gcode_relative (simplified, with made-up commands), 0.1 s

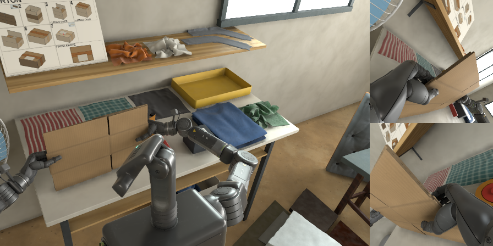R 614 -175 936, -8 96 -26, 100 9 0, 52, tips 15 13 125, 21 80 125, 4 80 125, -12 80 122, -28 83 109. L 587 152 965, -2 -100 0, -100 2 0, 3, tips 16 -35 124, 23 -53 126, 4 -53 125, -12 -52 122, -27 -50 109. Base. Camera -346 271 1805, 65 -48 -60, -53 -84 10

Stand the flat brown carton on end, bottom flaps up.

T1 G91 G1 X0.0 Y0.0 Z0.0 A0.0 B0.0 C0.0 S51.8
T2 G91 G1 X-0.3 Y-0.6 Z0.5 A0.0 B0.0 C1.3 S3.2
T2 M100 (thumb) 0.0 6.1 1.5
T2 M100 (index) 0.5 -3.1 1.0
T2 M100 (middle) -0.2 -2.5 0.5
T2 M100 (ring) -0.1 -1.5 0.0
T2 M100 (little) -0.2 -1.5 0.2
